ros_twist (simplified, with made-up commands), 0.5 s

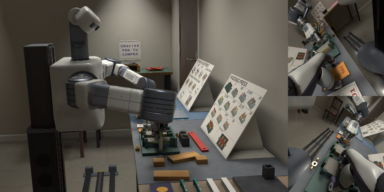R 337 -46 835, -12 1 -99, 0 100 1, 34, tips 16 13 110, 15 81 111, 6 44 68, -10 41 60, -22 41 54. L 324 192 815, 0 0 -100, -2 100 0, 46, tips 15 -16 125, 23 -76 125, 6 -77 125, -10 -40 64, -21 -39 58. Base. Camera 212 -1449 1328, 6 98 -21, 100 -7 -3

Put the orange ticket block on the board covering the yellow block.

right_twist: {linear: {x: -0.001, y: -0.001, z: 0.074}, angular: {x: 0.00, y: -0.02, z: 0.05}}
right_gripper: {position: 0.035}
right_thumb: {thumb_x: 0.000, thumb_y: 0.000, thumb_z: 0.000}
right_index: {index_x: 0.000, index_y: 0.000, index_z: 0.000}
right_middle: {middle_x: 0.000, middle_y: 0.000, middle_z: 0.000}
right_ring: {ring_x: 0.000, ring_y: 0.000, ring_z: 0.000}
right_little: {little_x: 0.000, little_y: 0.000, little_z: 0.000}
left_twist: {linear: {x: 0.000, y: 0.001, z: 0.043}, angular: {x: 0.00, y: 0.00, z: 0.00}}
left_gripper: {position: 0.030}
left_thumb: {thumb_x: 0.001, thumb_y: -0.003, thumb_z: -0.002}
left_index: {index_x: -0.001, index_y: 0.005, index_z: 0.000}
left_middle: {middle_x: 0.000, middle_y: 0.007, middle_z: -0.001}
left_ring: {ring_x: 0.000, ring_y: 0.000, ring_z: -0.009}
left_little: {little_x: -0.001, little_y: -0.002, little_z: -0.006}
cmd_vel: {linear: {x: 0.000, y: 0.000}, angular: {z: 0.000}}
